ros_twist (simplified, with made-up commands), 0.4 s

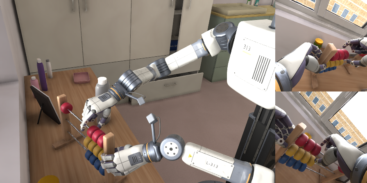R 723 -122 213, 44 3 -90, 85 30 43, 36, tips 15 12 124, 15 82 125, 6 43 74, -10 41 66, -21 39 60. L 688 -12 173, 28 -80 -53, -94 -33 0, 31, tips 15 -23 124, 21 -69 125, 4 -70 125, -13 -65 121, -27 -66 109. Camera 859 533 749, -38 -78 -50, -91 41 4

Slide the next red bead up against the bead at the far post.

right_twist: {linear: {x: -0.010, y: 0.030, z: 0.001}, angular: {x: 0.05, y: 0.02, z: 0.02}}
right_gripper: {position: 0.036}
right_thumb: {thumb_x: 0.000, thumb_y: 0.000, thumb_z: 0.000}
right_index: {index_x: 0.000, index_y: 0.000, index_z: 0.000}
right_middle: {middle_x: 0.000, middle_y: 0.000, middle_z: 0.000}
right_ring: {ring_x: 0.000, ring_y: 0.000, ring_z: 0.000}
right_little: {little_x: 0.000, little_y: 0.000, little_z: 0.000}
left_twist: {linear: {x: 0.000, y: 0.000, z: 0.000}, angular: {x: 0.00, y: 0.00, z: 0.00}}
left_gripper: {position: 0.016}
left_thumb: {thumb_x: 0.000, thumb_y: 0.000, thumb_z: 0.000}
left_index: {index_x: 0.000, index_y: 0.000, index_z: 0.000}
left_middle: {middle_x: 0.000, middle_y: 0.000, middle_z: 0.000}
left_ring: {ring_x: 0.000, ring_y: 0.000, ring_z: 0.000}
left_little: {little_x: 0.000, little_y: 0.000, little_z: 0.000}
